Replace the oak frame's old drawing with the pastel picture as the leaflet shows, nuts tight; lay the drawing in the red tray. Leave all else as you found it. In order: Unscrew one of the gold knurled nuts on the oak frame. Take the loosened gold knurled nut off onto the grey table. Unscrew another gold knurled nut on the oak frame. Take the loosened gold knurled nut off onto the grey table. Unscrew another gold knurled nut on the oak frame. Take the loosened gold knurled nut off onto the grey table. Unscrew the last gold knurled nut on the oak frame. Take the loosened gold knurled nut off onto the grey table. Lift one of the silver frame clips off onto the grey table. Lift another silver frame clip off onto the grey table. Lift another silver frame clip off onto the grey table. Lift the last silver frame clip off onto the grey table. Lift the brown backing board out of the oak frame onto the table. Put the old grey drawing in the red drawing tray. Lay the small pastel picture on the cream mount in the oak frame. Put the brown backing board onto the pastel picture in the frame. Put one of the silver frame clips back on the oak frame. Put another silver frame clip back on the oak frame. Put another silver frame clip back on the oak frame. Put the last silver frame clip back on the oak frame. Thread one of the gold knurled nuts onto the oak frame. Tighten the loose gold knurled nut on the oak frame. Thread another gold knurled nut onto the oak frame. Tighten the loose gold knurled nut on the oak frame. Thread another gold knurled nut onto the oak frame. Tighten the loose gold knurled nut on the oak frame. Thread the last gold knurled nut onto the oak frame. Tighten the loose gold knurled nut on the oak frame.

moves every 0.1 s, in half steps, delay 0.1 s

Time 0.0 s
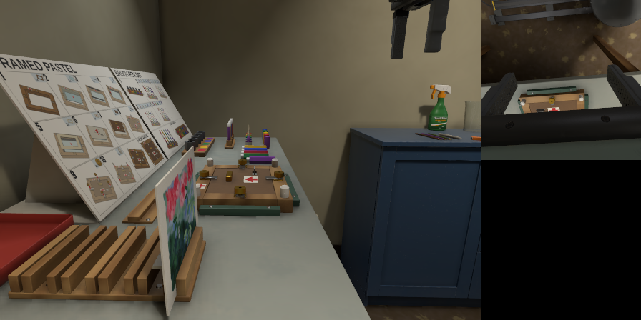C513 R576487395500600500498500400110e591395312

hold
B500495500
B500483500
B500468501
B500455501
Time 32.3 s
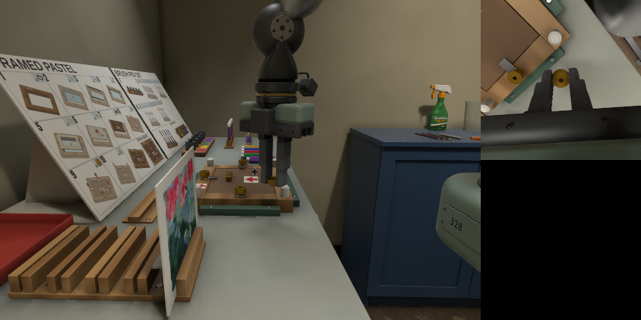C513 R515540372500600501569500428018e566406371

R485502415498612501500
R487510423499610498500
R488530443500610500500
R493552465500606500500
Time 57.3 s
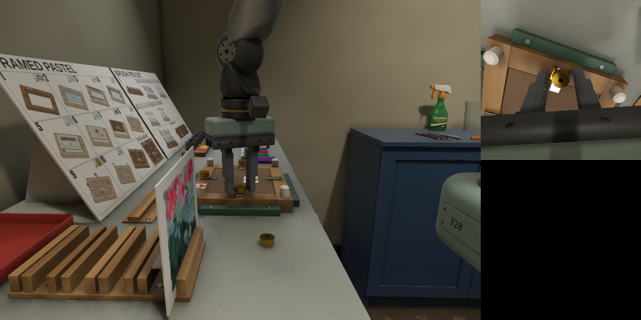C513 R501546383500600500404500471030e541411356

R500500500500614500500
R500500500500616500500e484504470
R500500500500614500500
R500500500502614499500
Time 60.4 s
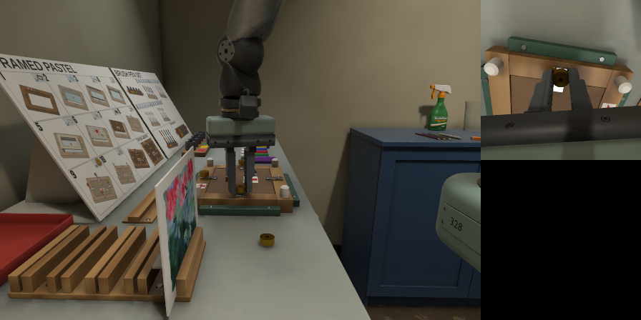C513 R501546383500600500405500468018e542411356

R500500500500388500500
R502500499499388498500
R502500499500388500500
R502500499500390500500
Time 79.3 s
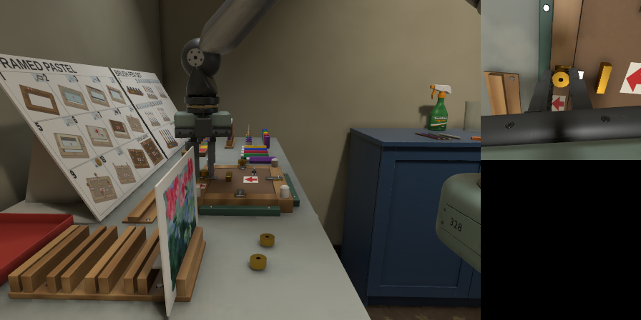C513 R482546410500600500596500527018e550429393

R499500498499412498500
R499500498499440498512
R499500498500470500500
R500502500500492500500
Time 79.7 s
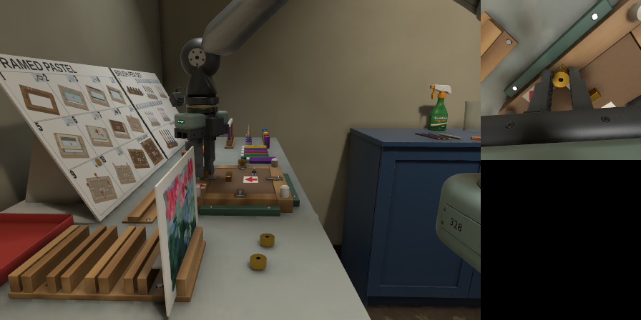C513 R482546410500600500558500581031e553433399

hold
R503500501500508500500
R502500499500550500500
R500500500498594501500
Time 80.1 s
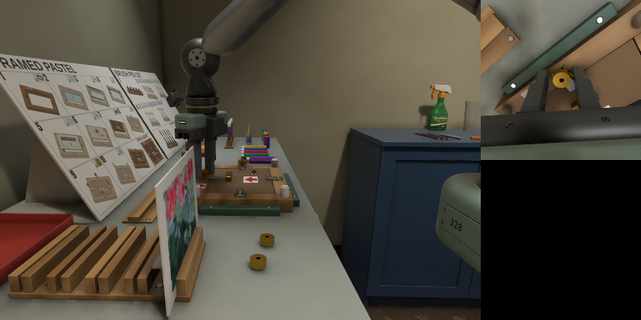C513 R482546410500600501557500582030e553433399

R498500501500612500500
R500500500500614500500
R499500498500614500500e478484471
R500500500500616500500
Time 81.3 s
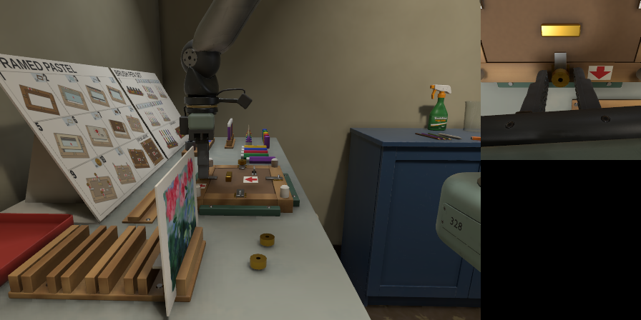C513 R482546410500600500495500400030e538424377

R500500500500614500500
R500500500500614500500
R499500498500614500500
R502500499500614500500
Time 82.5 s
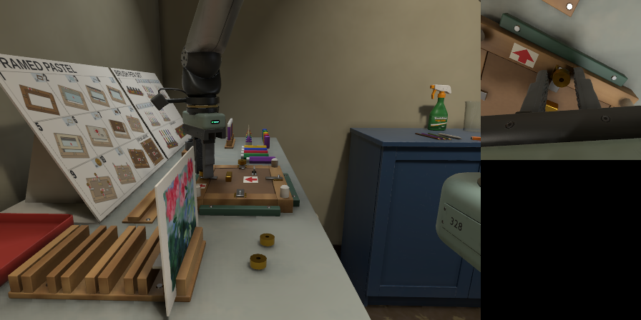C513 R482546410500600500458500591030e522427355

R500500500500614500500
R500500500500610500500
R500502500500588500500
R500500500500560500470
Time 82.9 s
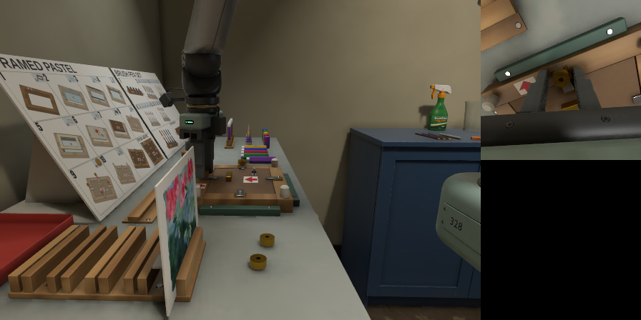C513 R482546410500600500543500590030e516432347

R500500500500532500500
hold
hold
hold
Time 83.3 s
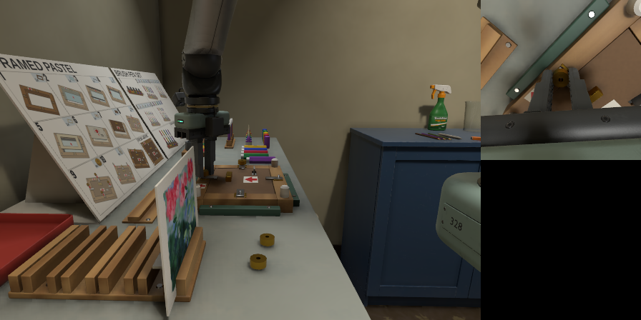C513 R482546410499600500567500574019e515433345

hold
R500500500500450500500
R500500500500400500500
R500500500500386500500
R499500498500386500500
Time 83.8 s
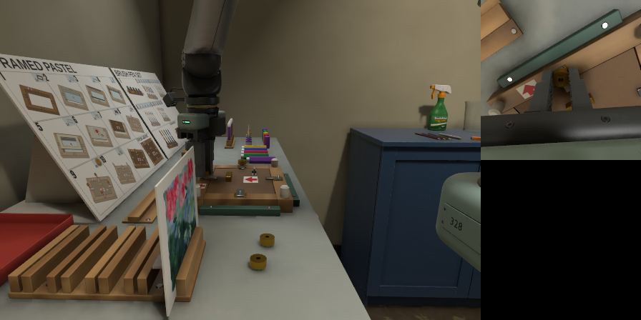C513 R482546410500600500534500594018e517431348

R499500498500386500500
R499500498500386500500
R499500498500384500500
R499500498500384500500
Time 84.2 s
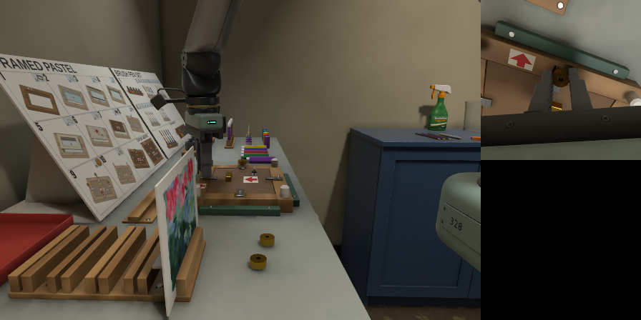C513 R482546410500600500449500586018e522427355

R499500498499386498500
R499500498497386499500
R499500498498386501500e529492543
R501500497498384501500
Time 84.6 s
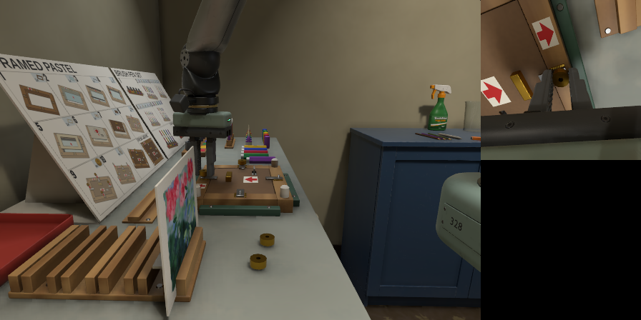C513 R482546410500600501401500515018e527425362

R501500497500384500500
R501500497499386498500
R501500497499386498500
R501500497499384498500
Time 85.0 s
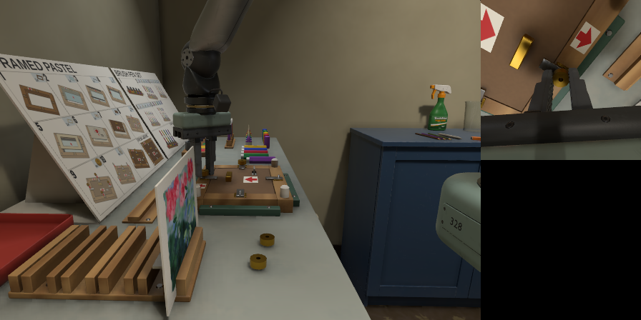C513 R482546410500600501426500432018e533424370

R501500497499386498500
R501500497499386498500
R502500499499384498500
R502500499497384499500
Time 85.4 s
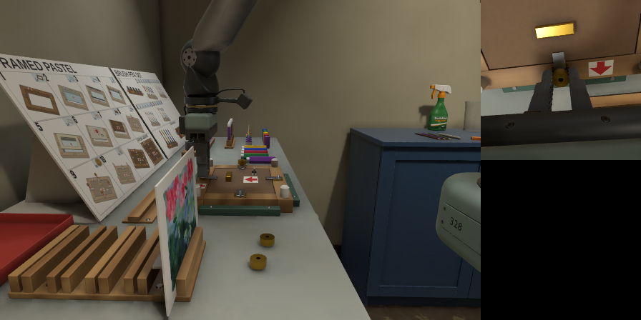C513 R482546410500600501506501400018e538424378

R502500499497386499500
R502500499500386500500
R502500499500386500500
R500500500499386498500
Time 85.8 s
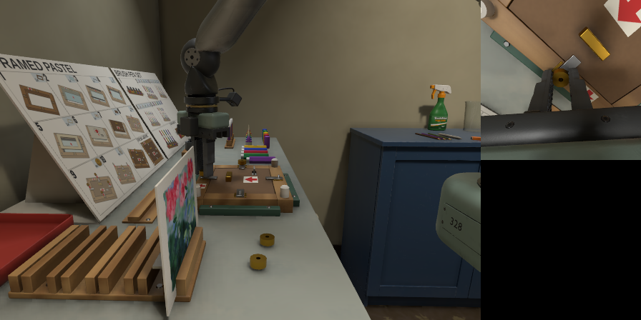C513 R482546410500600501582500442018e544426385

R500500500500386500500e529518542
R500500500498386501500
R500500500498386501500
R500500500500390500500
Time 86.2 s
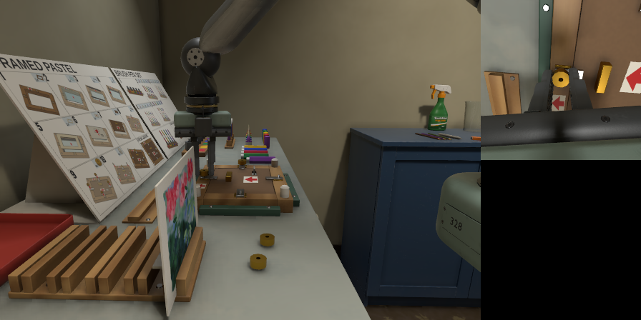C513 R482546410500600500596500526018e550429394

R499500498500412500500
R499500498500440500512
R500500500500468500500
hold
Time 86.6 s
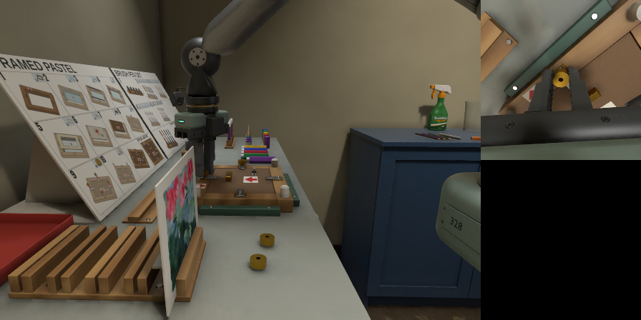C513 R482546410500600500559500581024e554433399

R500502500
R500502500500510500500
R500500500500550500500
R500500500500592500500
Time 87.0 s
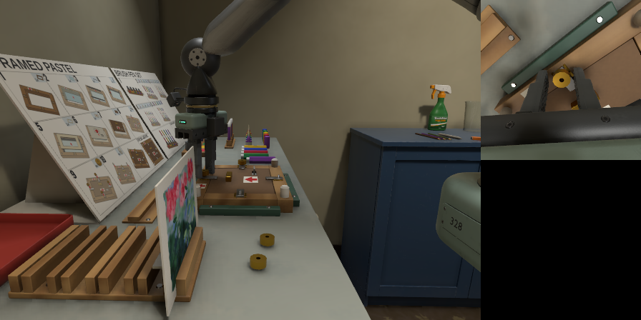C513 R482546410500600500557500582030e554433399

R499500498500612500500
R500498500500616500500
R500500500500614500500
R500500500500614500500
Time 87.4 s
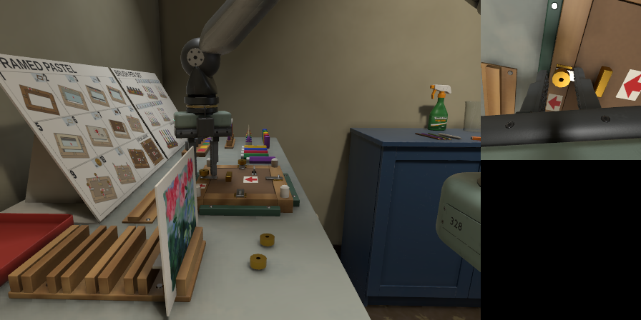C513 R482546409500600500599500516030e549429392

R500500500500616500500
R500498500500616500500
R500500500500614500500
R500500500500614500500
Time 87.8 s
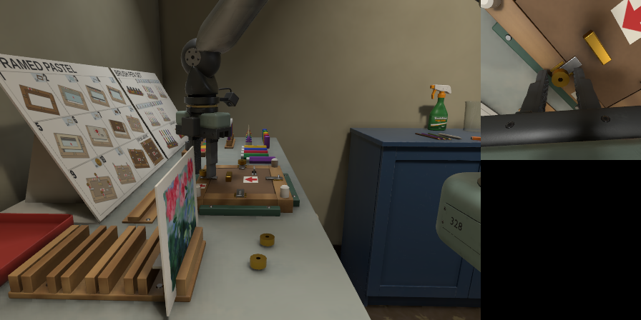C513 R482546409500600500575500433030e543425385

R500500500500614500500
R500500500499614498500
R500500500499614498500e479498473
R500500500500614500500
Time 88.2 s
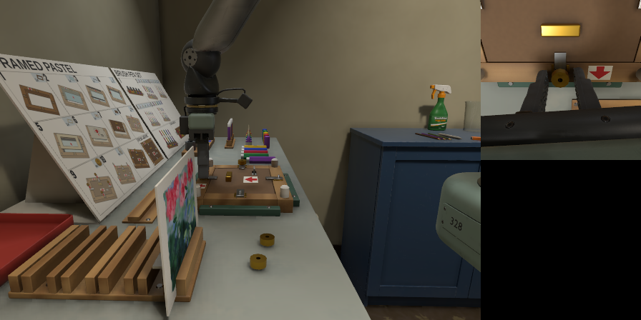C513 R482546410500600500496500400030e538424377

R502500499500614500500
R500500500500614500500
R500500500500616500500
R500500500500614500500
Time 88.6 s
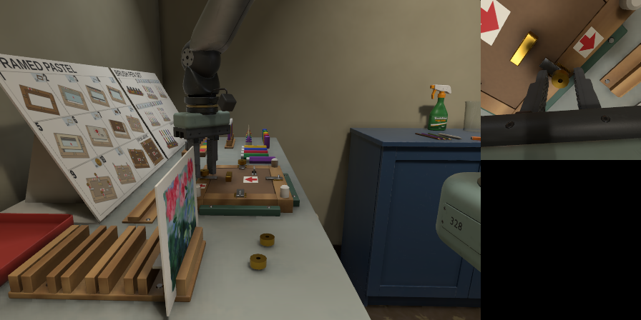C513 R482546410500600500420500440030e533424370

R500500500500614500500
R500500500500614500500
R500500500500614500500
R500502500500614500500
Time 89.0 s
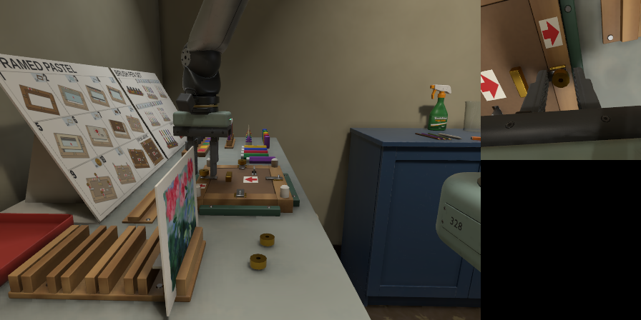C513 R482546410500600500403500525030e527425362

R500500500500614500500
R500500500499614498500
R500500500499614498500
R500500500502614499500
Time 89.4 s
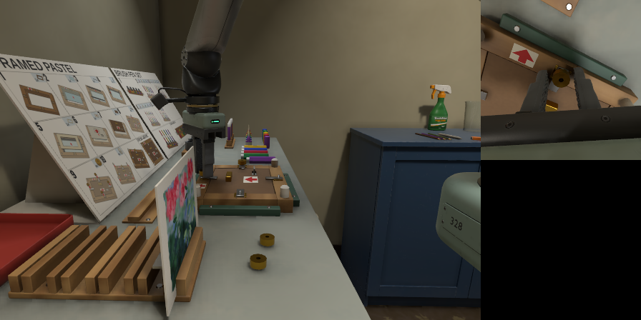C513 R482546410500600500458500591030e521428354

R502500499502616499500
R500502500500610500500
R500502500500586500500
R500500500500560500470
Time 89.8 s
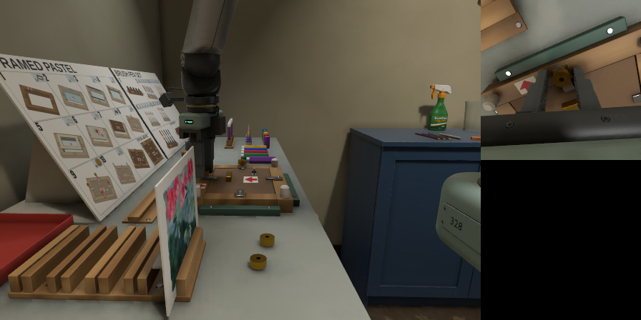C513 R482546409500600500543500590030e516432347

R500500500500532500500
hold
hold
hold
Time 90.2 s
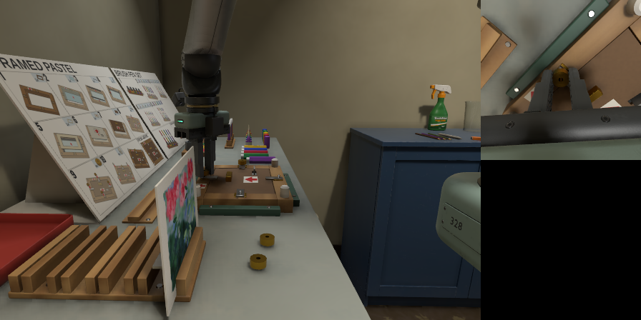C513 R482546410500600500567500574019e514434344

hold
R499500498500452500500
R499500498500404500500
R500500500500388500500e528476537
R499500498500386500500
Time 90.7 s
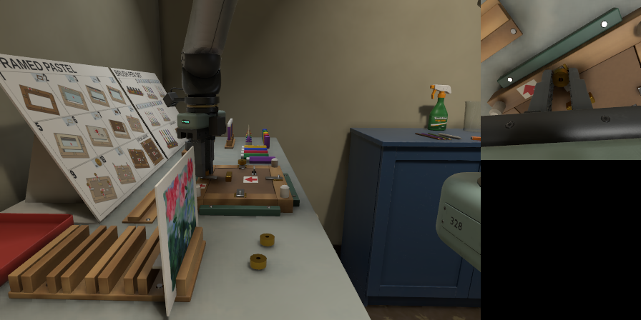C513 R482546410500600500536500593018e516432347

R499500498500386500500
R499500498498388501500
R499500498498388501500
R499500498500388500500
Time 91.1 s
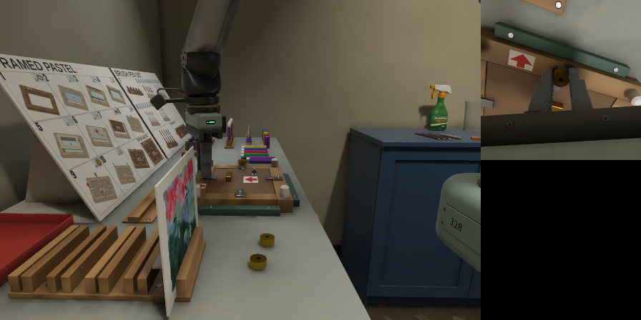C513 R482546410500600500452500588018e522427355

R499500498500388500500
R499500498497388499500
R499500498497388499500
R501500497500388500500
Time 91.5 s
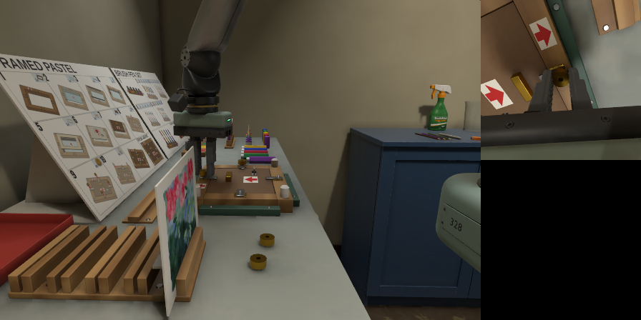C513 R482546410500600501402500520018e527425362

R501500497500388500500
R501500497497388499500
R501500497499388498500
R501500497499388498500
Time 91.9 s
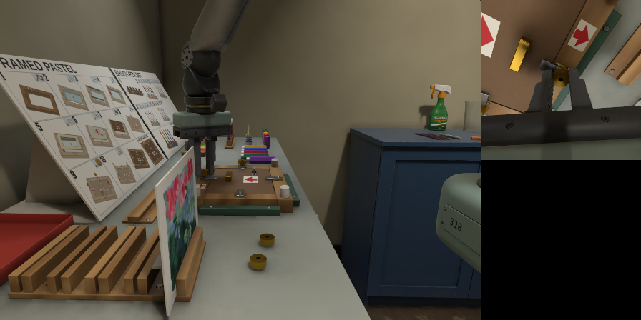C513 R482546410500600500421500439018e533424370

R501500497499388498500
R501500497499388498500
R502500499499390498500
R502500499500390500500
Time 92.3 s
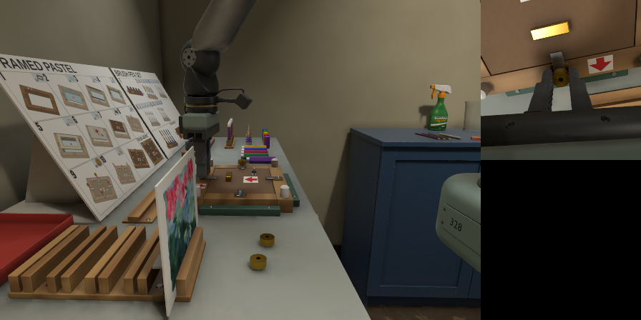C513 R482546410500600500496500400018e538424377

R502500499500388500500
R502500499499388498500e528510540
R502500499499388498500
R502500499500388500500
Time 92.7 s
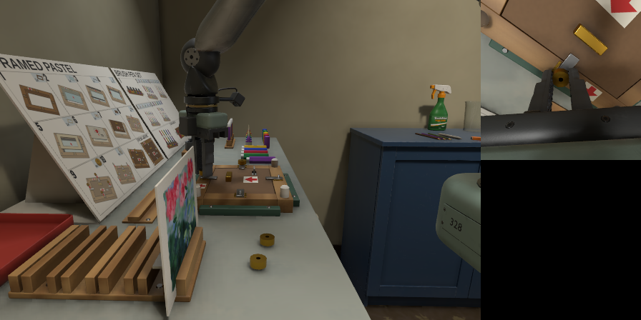C513 R482546410500600500573500432018e543426385

R500500500500390500500
R500500500499390498500
R500500500500388500500
R500500500498388501500
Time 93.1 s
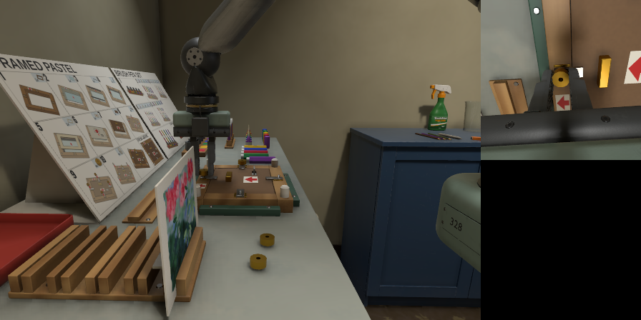C513 R482546409500600500599500512018e549428392

R500500500498388501500
R500500500500394500500
R500500500500416500500
R500500500500442500500
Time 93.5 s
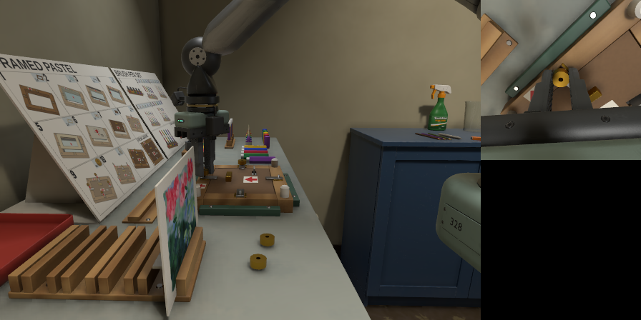C513 R482546410500600500557500582018e554433399

R500498500500470500500
R500496500
R500494500
R500492500500500500500
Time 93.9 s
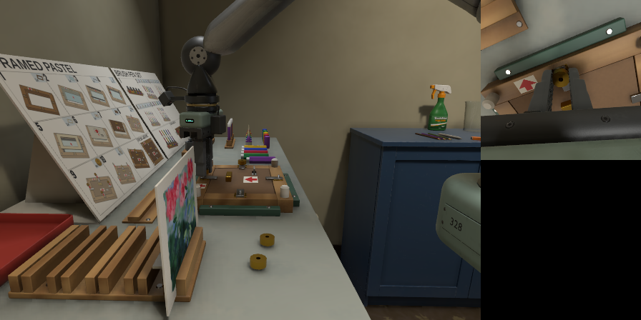C513 R482545410500600500532500595018e555434401

hold
hold
hold
R498494501500516500500
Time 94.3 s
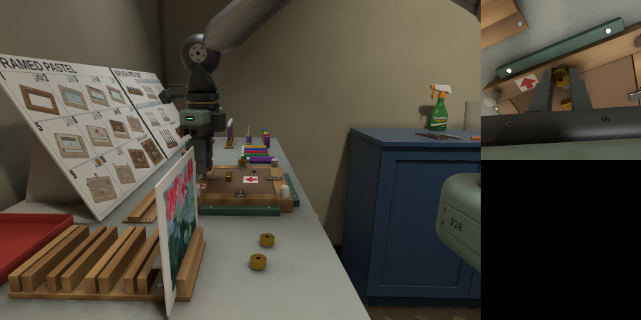C513 R482544410500600500532500595018e556434401

R498486501500536500500
R494480505500562500500
R488478515500586500500e486486482
R477484525500598500500
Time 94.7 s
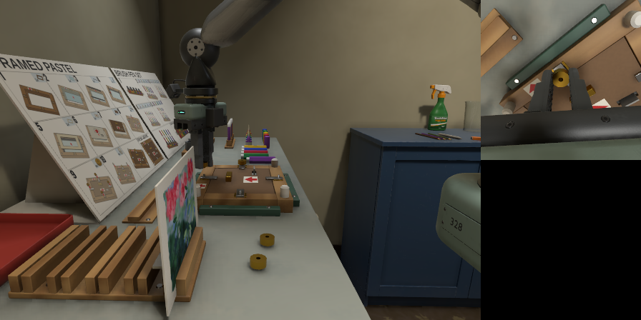C513 R481541411500600500564500577018e555431398

R472494533500602500500
R469500536500604500500
R470500538500604500500
R468500537502604499500
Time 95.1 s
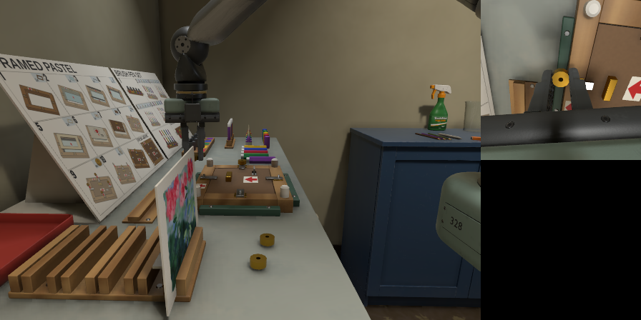C513 R475540418500600500600500508018e548431395

R468500537502604499500
R468500537501604502500
R470500538501606502500
R473504534500606500500
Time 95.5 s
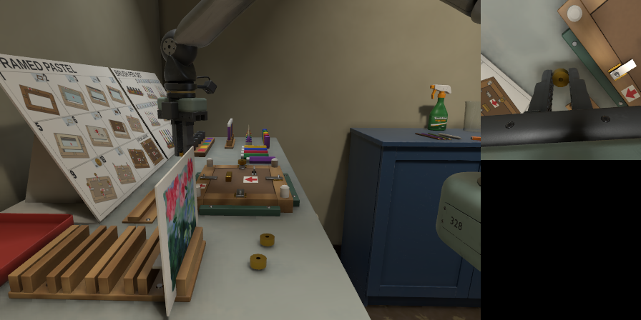C513 R468540427500600500575500433018e539436392

R475512529500604500500
R480520522502604499500e469530493
R486528516502604499500e471528492
R494538510500604500500
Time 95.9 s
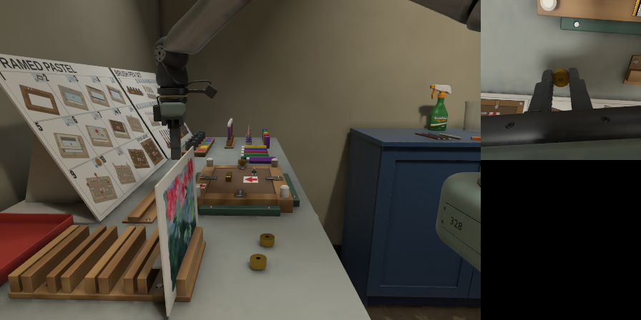C513 R463543432500600500503500400018e531442389

R496542502501600502500
R500538500501584502500
R500530500500564500500
R500522500500536500500
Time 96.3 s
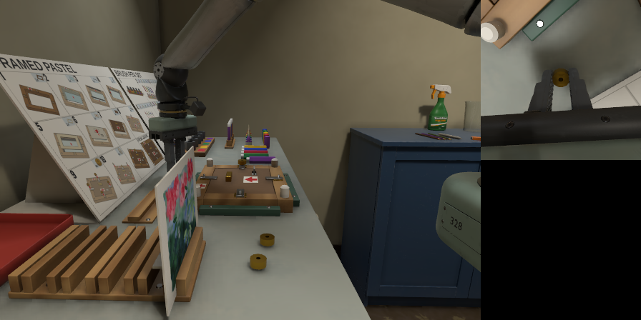C513 R462551433500600500438500421018e526447387

R500514500500514500514
R502506499
hold
hold
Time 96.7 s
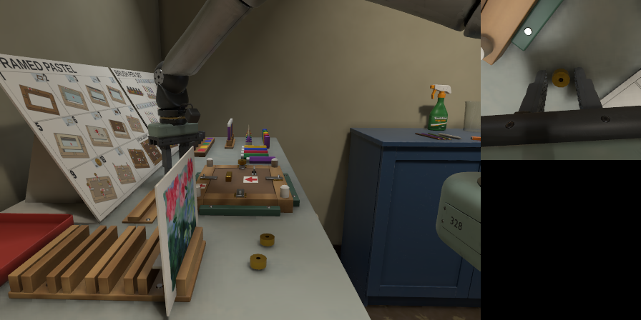C513 R462554433500600500429500429032e524449386

hold
hold
R500492500500516500500
R500480500500536500500
R500464500500564500500
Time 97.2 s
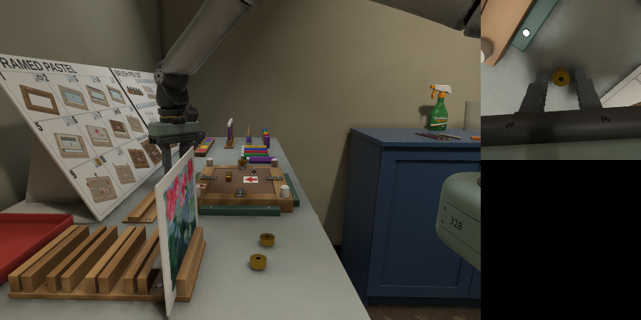C513 R462553433500600500423500436032e524448386

R501454502500588500500
R507454501500602500500
R514458502500606500500
R527470500500608500500
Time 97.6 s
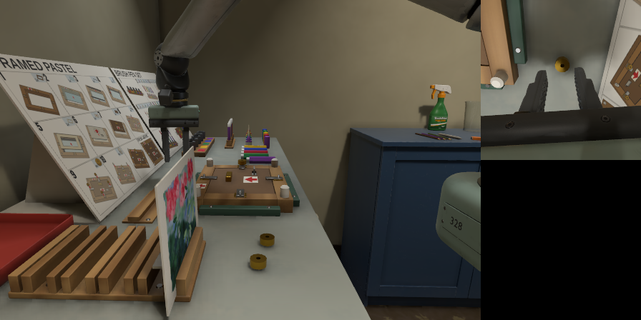C513 R463543433500600500400500499032e523443380

R538482500500610500500
R549492504500608500500
R554498503500608500500
R556500503500608500500
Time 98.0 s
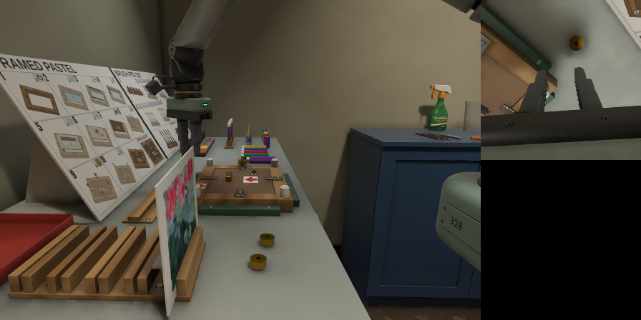C513 R473540434500600500432500574032e523437374

R558500503500608500500
R558500503500608500500
R557500502500608500500
R557500502499608498500
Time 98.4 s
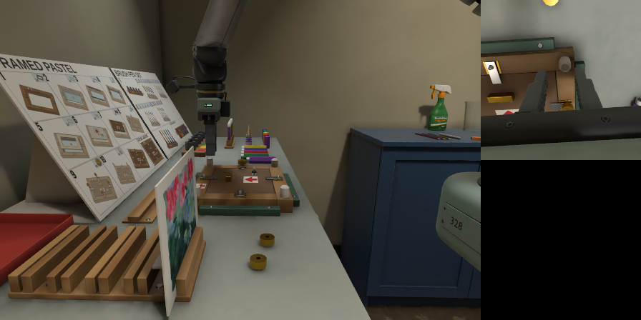C513 R485540434500600500510500599032e523433368

R556500504499608498500e501492484
R554500503500606500500
R551500503500598500500
R538500500500572500500
